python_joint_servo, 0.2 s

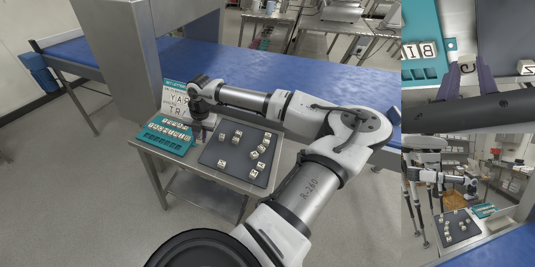R joints 54 104 -92 112 -78 82 73, 699 19 72, 1 0 -100, -27 -96 0, 25. Torso joints 607. Base. Head 2 46. Camera 251 2 560, 70 2 -72, 3 -100 0
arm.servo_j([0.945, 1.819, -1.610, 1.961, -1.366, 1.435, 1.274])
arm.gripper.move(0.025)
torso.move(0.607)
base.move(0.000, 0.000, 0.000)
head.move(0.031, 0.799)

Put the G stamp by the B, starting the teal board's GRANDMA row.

arm.servo_j([0.883, 1.790, -1.593, 1.951, -1.380, 1.461, 0.877])
arm.gripper.move(0.000)
